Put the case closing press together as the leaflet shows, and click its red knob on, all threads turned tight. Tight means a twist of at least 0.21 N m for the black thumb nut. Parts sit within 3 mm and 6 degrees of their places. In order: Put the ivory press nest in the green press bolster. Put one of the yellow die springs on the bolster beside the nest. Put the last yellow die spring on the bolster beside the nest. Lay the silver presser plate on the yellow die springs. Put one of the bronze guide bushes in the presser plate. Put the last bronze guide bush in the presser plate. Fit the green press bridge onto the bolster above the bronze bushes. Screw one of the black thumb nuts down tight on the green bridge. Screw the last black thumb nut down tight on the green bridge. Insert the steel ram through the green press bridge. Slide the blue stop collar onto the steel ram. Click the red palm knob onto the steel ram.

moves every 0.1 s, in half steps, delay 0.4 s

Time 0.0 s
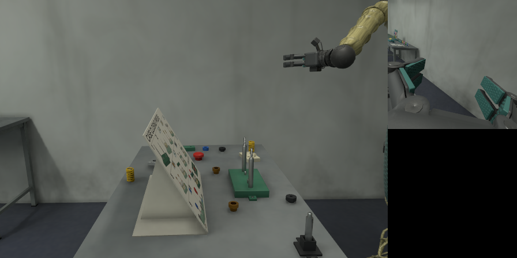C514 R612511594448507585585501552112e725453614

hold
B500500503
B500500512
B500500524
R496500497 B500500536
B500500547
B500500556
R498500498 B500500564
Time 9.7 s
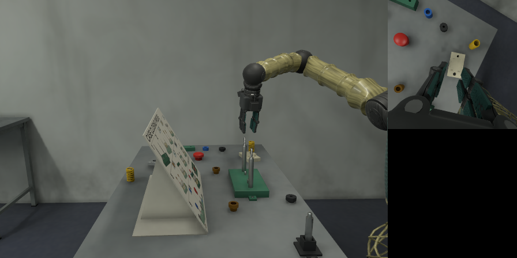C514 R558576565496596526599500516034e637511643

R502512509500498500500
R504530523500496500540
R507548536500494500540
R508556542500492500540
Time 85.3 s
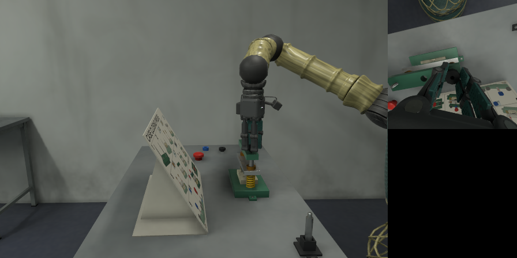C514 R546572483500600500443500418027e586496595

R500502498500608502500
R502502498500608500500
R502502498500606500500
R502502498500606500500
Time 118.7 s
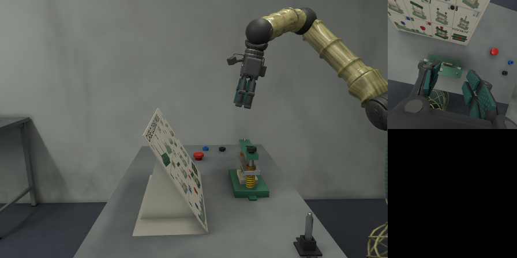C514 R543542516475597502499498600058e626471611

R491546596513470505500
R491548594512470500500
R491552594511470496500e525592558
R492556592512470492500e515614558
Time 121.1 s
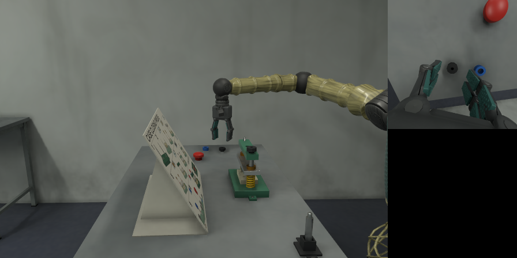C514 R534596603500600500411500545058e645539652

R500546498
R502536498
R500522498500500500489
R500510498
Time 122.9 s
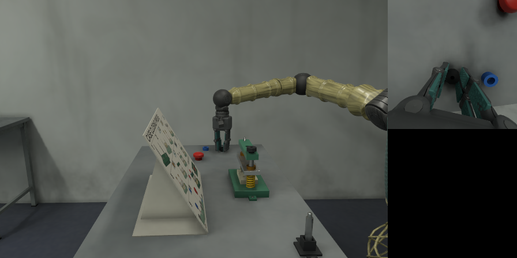C514 R534608603500600500411500545027e644540652

R509450422500468500500
R508456420500464500500
R508460420500464500500
R507462422500464500500
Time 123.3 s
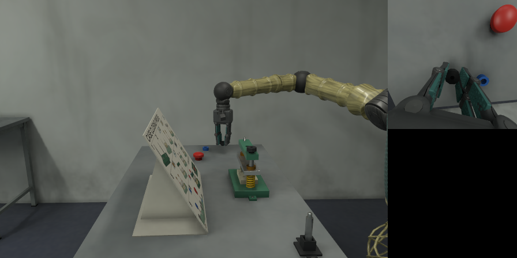C514 R535598597499600500408499539027e642536651

R509464424498462500500
R507466422498462500500
R508466418498464500500e465462473
R508466418500464500500
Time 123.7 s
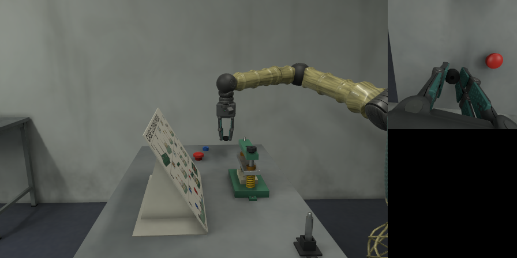C514 R537587577499600501401499511027e635524646

R508468420500464500500
R508466418498464500500
R508468418498464500500
R508468418500462500500
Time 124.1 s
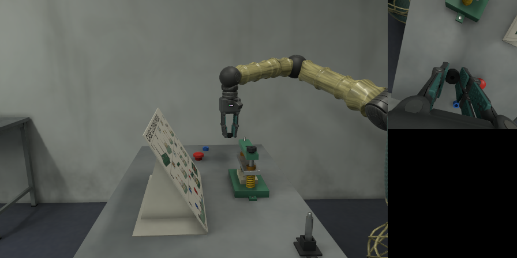C514 R539581562499600500401499486027e629517642

R510470418500462500500
R510470420498466500500
R508474428498468500500
R505480444500474500500
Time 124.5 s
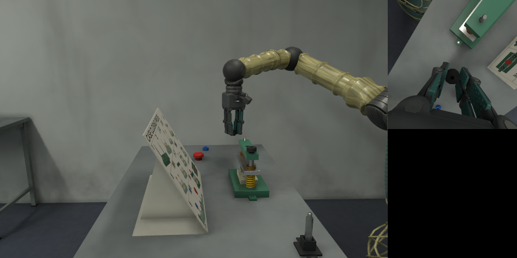C514 R540574545499600500409499459027e621507634

R504486462500482500500
R502492482
R501498494
hold
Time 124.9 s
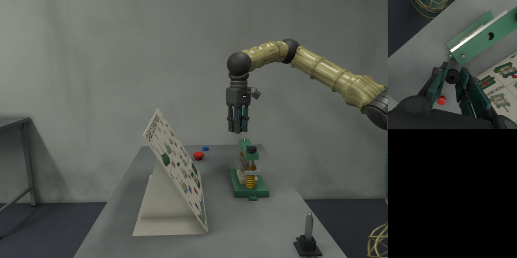C514 R543567526499600500425500434027e612497623

hold
R513500488
R523504476
R521510478
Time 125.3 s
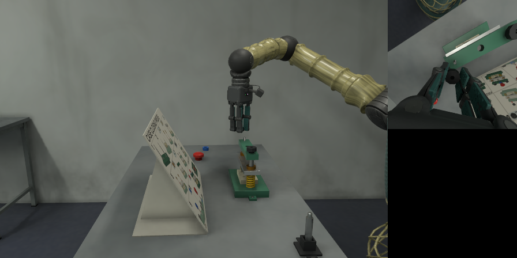C514 R543566523499600500428500430027e611496621

R513514486
R507514493
R502510498
R500508498
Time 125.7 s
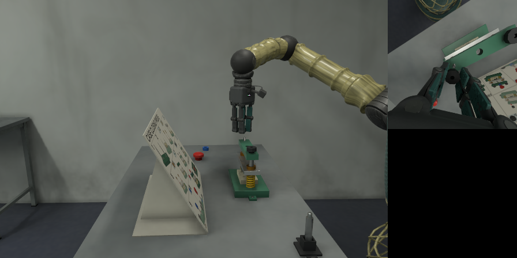C514 R545567520499600500428500430027e611495620

R500508500
R500512500
R500514498
hold
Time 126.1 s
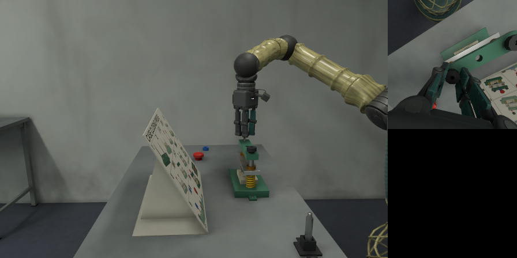C514 R547570519499600500428500431027e610496620

hold
R500502498500542500500
R500502498500586500500
R500502498500602500500
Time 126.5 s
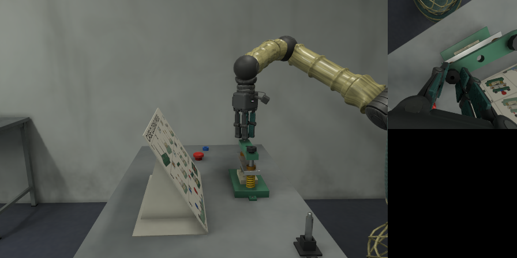C514 R547572519499600500428500431027e609496620

R500502498500604500500e508478491
R500502498500604500500
R500502498500604500500
R500502498500606500500
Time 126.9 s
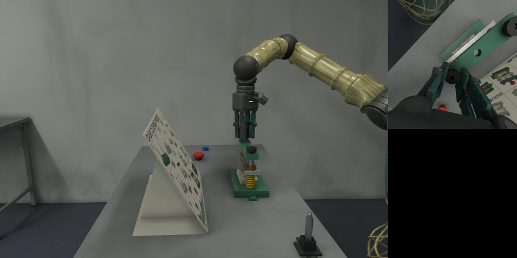C514 R547572519499600500410500456027e610494619

R500502498500606500500
R500502498500604502500
R500502498500604502500
R500502498500604500500
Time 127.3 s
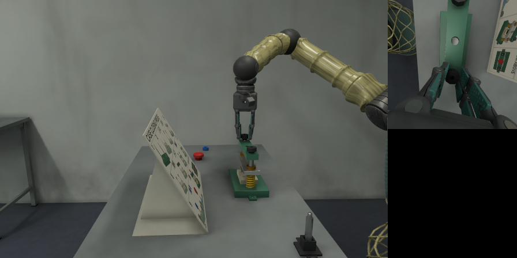C514 R547572519500600500405500531027e612488616

R500502498500604500500
R500502498500604500500
R501502496500604500500
R501502496500606500500
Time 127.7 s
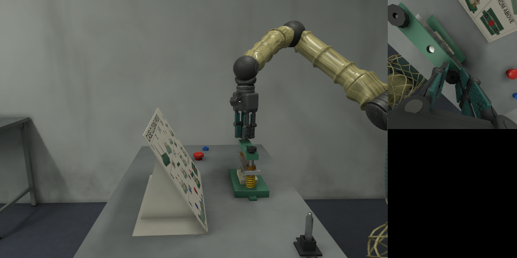C514 R547572519500600500464500593027e615477610

R501502496500604500500
R501502496500604500500
R501502496500606500500
R501502496500604500500
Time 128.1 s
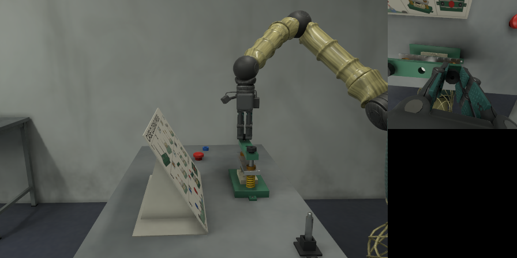C514 R547572519500600500540500592027e619467602

R501502496500604500500
R501502496500604500500
R501502496500604500500
R501502496500604500500
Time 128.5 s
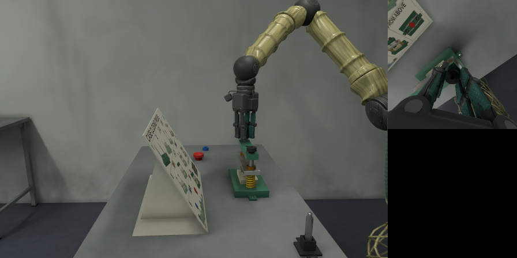C514 R547572519500600500593500537027e624455589

R501502496500598500500
R501502496500566500500
R501502496500528500515
R501502496500508500500
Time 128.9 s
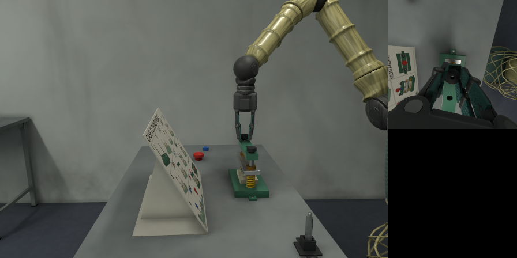C514 R547572519500600500596500471027e627446576

hold
hold
hold
hold
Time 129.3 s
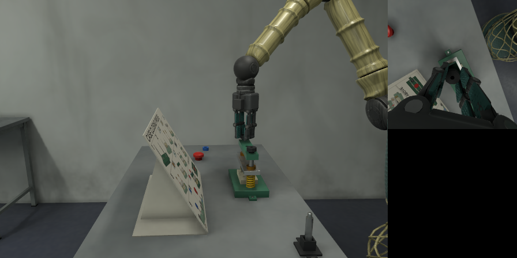C514 R547572519499600500571500429030e630440563

hold
R500498500500456500500
R502500500500410500500
R502502502500392500500
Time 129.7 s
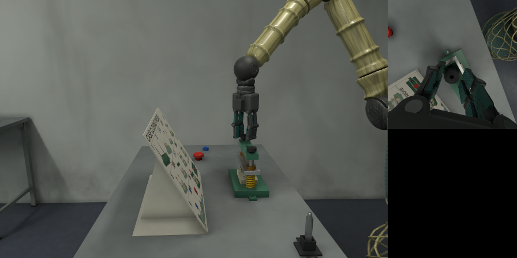C514 R547572518500600500570500429042e630440563

R500500500500392500500
R500498498500392500500
R500500500500394500500
R500502500500394500500
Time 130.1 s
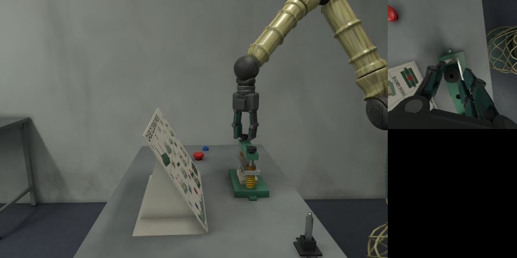C514 R547572518500600500589500455042e628444572

R500502498500392500500
R500500498500392500500
R500500500500392500500
R500500500500392500500
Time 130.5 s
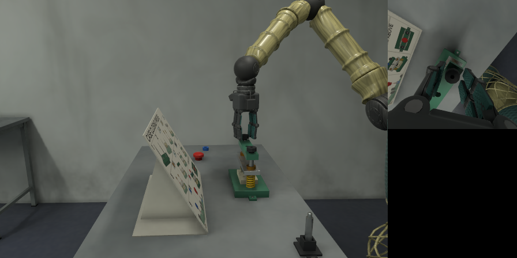C514 R547572519499600500590500544042e622459594

R500500500500392500500
R500500500500394500500
R500500500500392500500
R500500498500392500500
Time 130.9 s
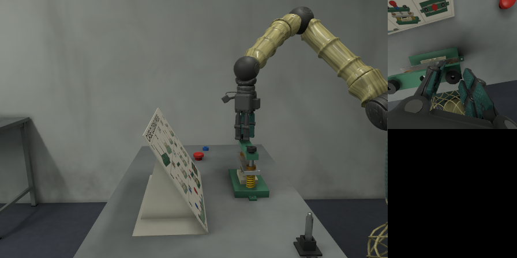C514 R547572518499600500539500592042e618469604

R502500498500392500500
R502500498502392500500
R500500500500392500500
R500500498500394498500
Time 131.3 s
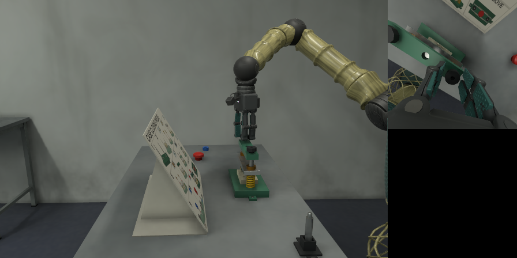C514 R547572519499600500459500591042e615480612

R500502500500398498500
R500500500500398500500
R500500500500396500500
R500500498500396500500
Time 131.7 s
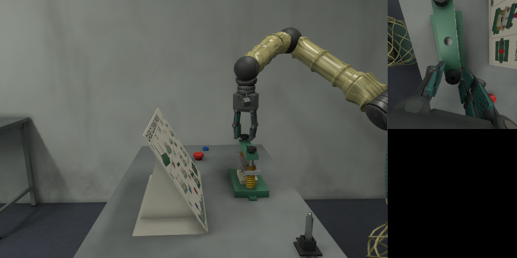C514 R547572519499600500403499523042e611490617

R500500498500398500500
R500500498500398500500
R500498498500398500500
R500500500500398500500
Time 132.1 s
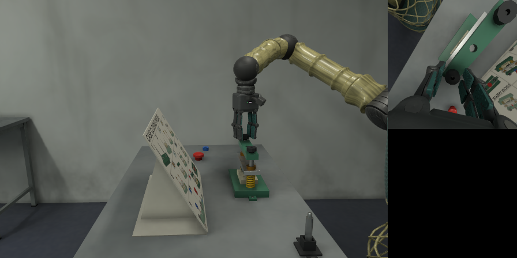C514 R547572519500600500410500456042e610495620

R500500500500398500500
R500500500500418500500
R500500498500456500500
R502500498500484500500
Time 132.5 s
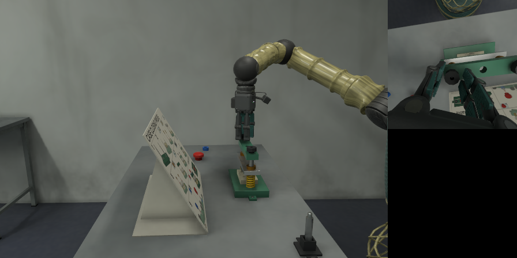C514 R547572518499600500467500406042e608501621

hold
hold
R500500498500502500469
hold
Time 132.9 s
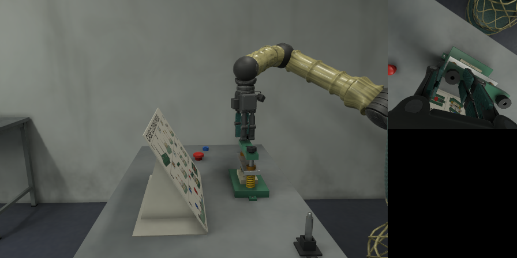C514 R547572518499600500524500403042e607504623

hold
hold
hold
hold
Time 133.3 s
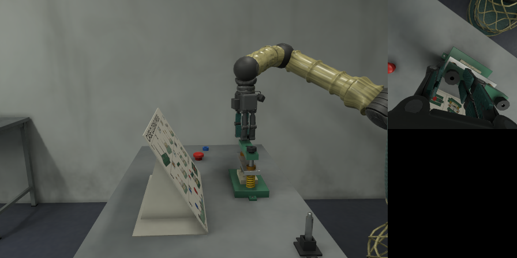C514 R547572518499600500525500403040e607504623

R500500498500542500500
R500500498500586500500
R500500498500602500500
R500500498500602500500
R500500498500604500500
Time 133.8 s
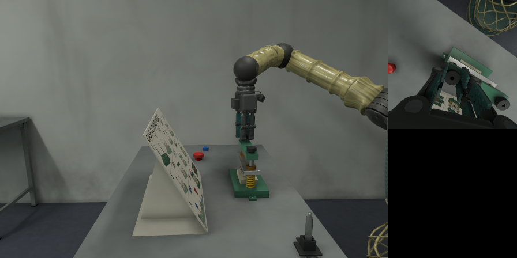C514 R547572519499600500520500402029e607503622

R500500500500604500500e505482493
R500500500500602500500
R500500498500602500500
R500500498500602500500
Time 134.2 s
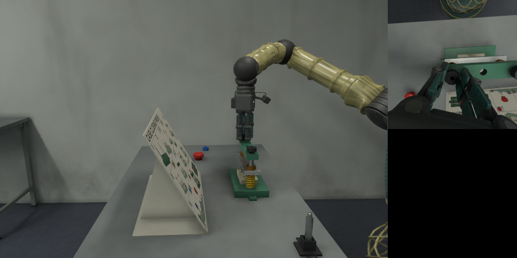C514 R547572518499600500447500415029e609498620

R502500498500604500500
R502500498500604500500
R502500498500606500500
R502500498500608500500
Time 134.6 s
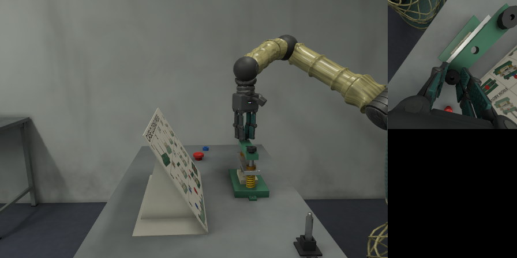C514 R547573518499600500406500467029e610494619

R502500498500608500500
R502500498500608500500
R502500498500608500500
R502500498500608500500
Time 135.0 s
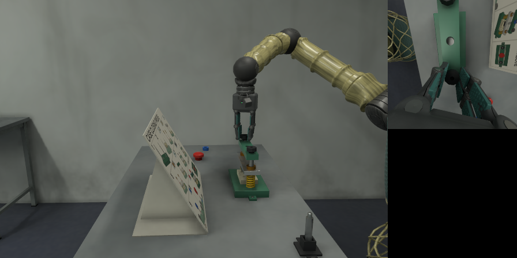C514 R547573519500600500410500544028e612487616

R503500496500610500500
R503498496500608500500
R503498496500608500500
R503498496500608500500
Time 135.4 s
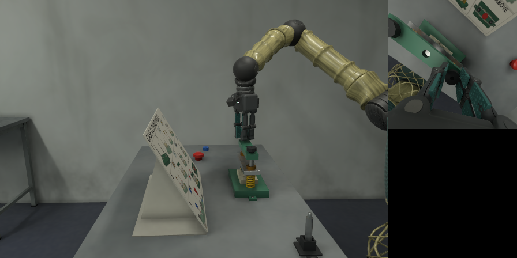C514 R547573519500600500471500596028e615478611

R503498496500608500500
R501498496500608500500
R501498496500608500500
R501498496502608500500
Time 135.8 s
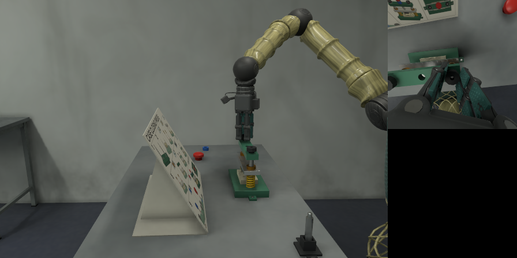C514 R547573519500600500550500587028e619467602

R501498496502608500500
R501498496500608500500
R501498496500608500500
R501498496502584500500
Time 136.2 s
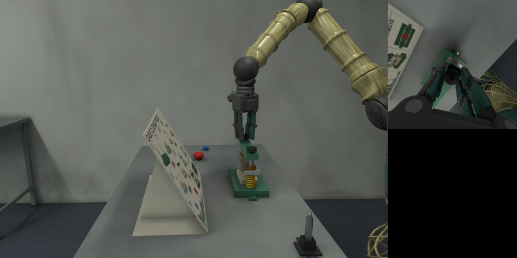C514 R547573519500600500597500523028e623455589

R501498496502544500500
R501498496500516500513
hold
hold
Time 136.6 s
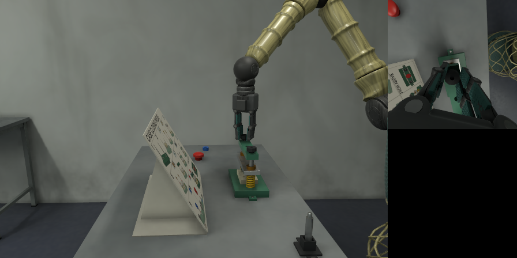C514 R547573519500600500583500444028e628443570

hold
hold
hold
hold
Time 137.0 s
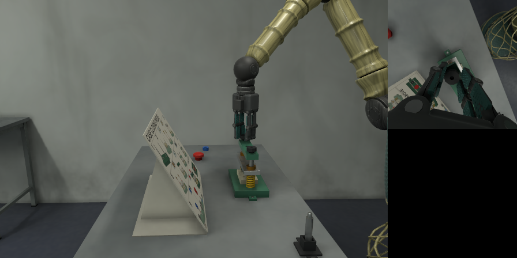C514 R547573519500600500569500428041e629441564

R500500500500454500500
R500500500500408500500
R500502502500392500500
R500500500500392500500
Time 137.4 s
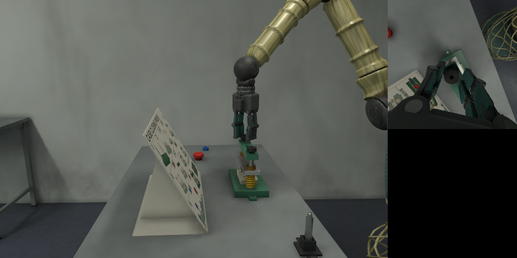C514 R547573518500600500570500428042e629441564

R500500498500394500500
R500500500500394500500
R500500500500392500500
R500500498500392500500
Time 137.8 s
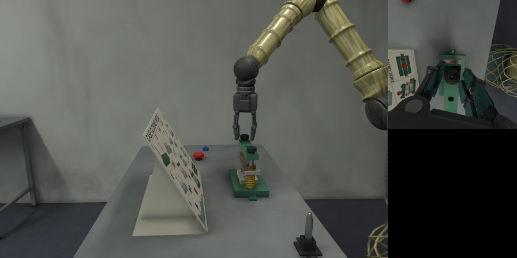C514 R547573519500600500599500485042e626447578

R500500498500392500500
R500500500500392500500
R500502500500394498500
R500502500500394498500
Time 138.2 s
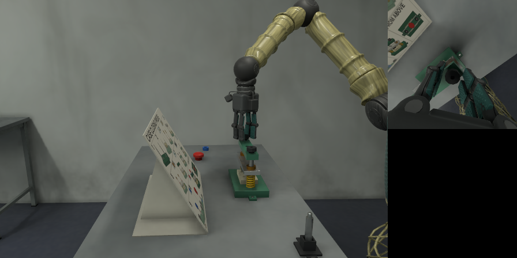C514 R547573519499600500579500562042e621460595

R500500498500392500500
R502498498500392500500
R502500500500392500500
R500500500500392500500
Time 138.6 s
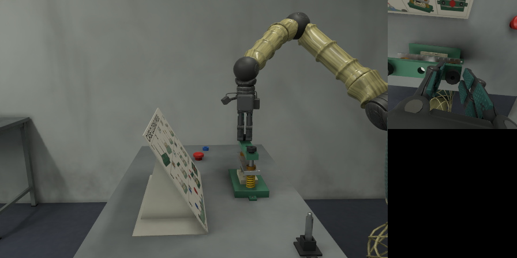C514 R547573518500600500509500600042e617472606

R500500498500392500500
R500500498500392500500
R500500498500394498500
R500500500500396498500
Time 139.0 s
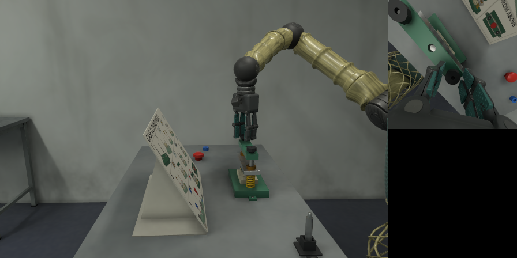C514 R547573519499600500426499568042e613485615

R500500500500398500500
R500500500500398500500
R500500498500398500500
R500500498500398500500
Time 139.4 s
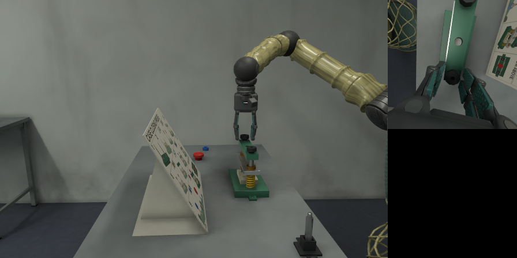C514 R547573518500600500400500503042e611491617

R500500498500396500500
R500500498500396500500
R500500500500398498500
R500500500500398498500
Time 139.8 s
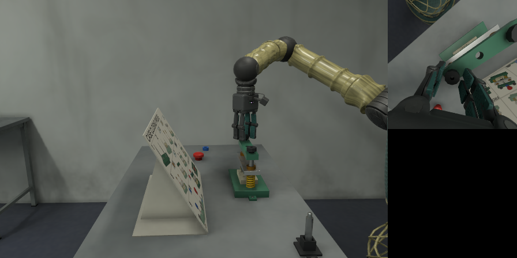C514 R547573519499600500426500433042e609497620

R500500500500418500500
R500500498500456502500
R502500498500486500500
hold
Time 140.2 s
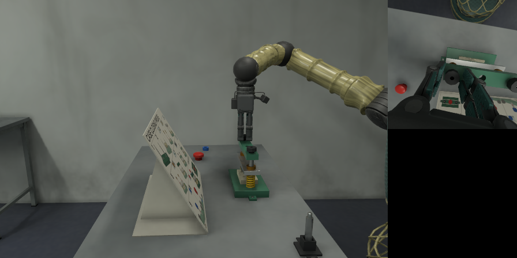C514 R547573519500600500505500400042e607503622

R500498500500500500500
R500498500500500500469
hold
R500500498
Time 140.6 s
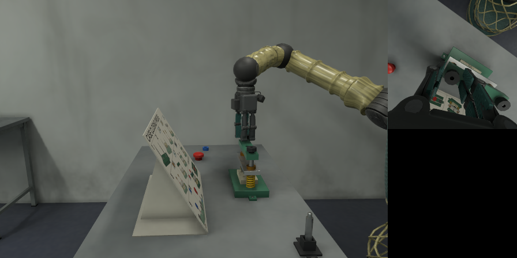C514 R547573519500600500525500403042e607505623

hold
hold
hold
R500500498500544500500e500498498
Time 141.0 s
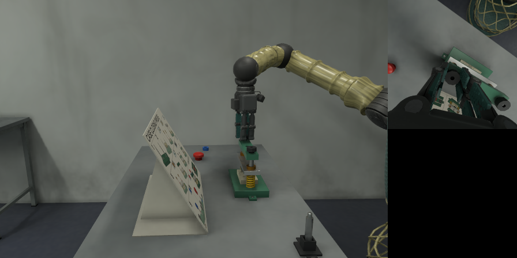C514 R547573519500600500525500403028e607504623

R500500498500586500500
R500500498502602500500
R500500498502602500500
R500500498500602500500
R500500498500604500500
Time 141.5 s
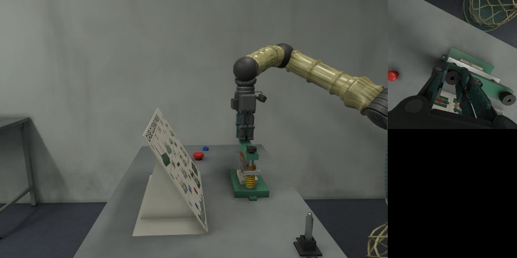C514 R547573519500600500493500400027e607503622

R500500498502604500500
R500500498502604500500
R500500498500604500500
R500500498500604500500
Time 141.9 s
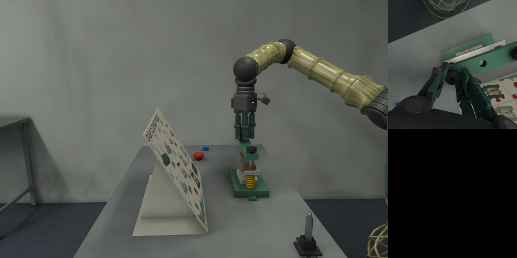C514 R547573519500600500432500427027e608499621

R500500498500604500500e507474487
R500500498500604500500
R500500498500608500500
R502500498500608500500
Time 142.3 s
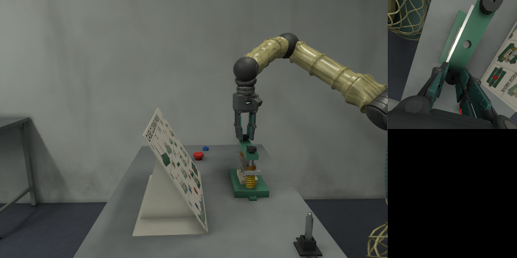C514 R547573519500600500400499496027e610493619

R502500498500608500500
R502500498500608500500
R502500498500608500500
R502500498500608500500
